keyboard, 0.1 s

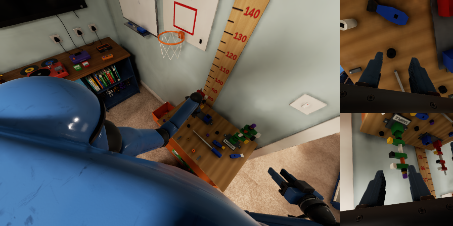R 474 565 44, 8 64 76, -99 0 11, 42. L 159 763 443, 0 100 1, 98 0 22, 48. Base. Camera 1593, 0 85 53, 100 0 0

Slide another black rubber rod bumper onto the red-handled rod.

L> a1 f10 s7 e1
